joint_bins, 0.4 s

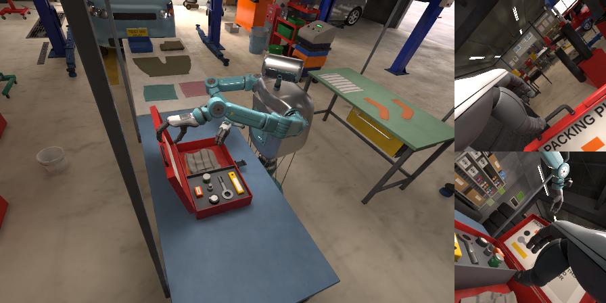R joints 93 22 -107 127 -14 -62 98, 449 98 187, 50 50 -71, 50 50 71, 50, tips 15 14 124, 21 79 125, 4 79 125. L joints 132 32 -109 50 90 -46 22, 753 313 459, 46 0 -89, -89 0 -46, 45, tips 15 -17 124, 21 -76 125, 4 -77 125. Torso joints 258. Base. Camera 821 984 1030, -32 -66 -68, -93 35 9

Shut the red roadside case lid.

128 128 128 128 128 128 128 134 128 128 128 128 128 128 128 128 128 115 129 129 127 122 140 131 94 128 124 128 128 132 128 128 132 128 128 128 128 128
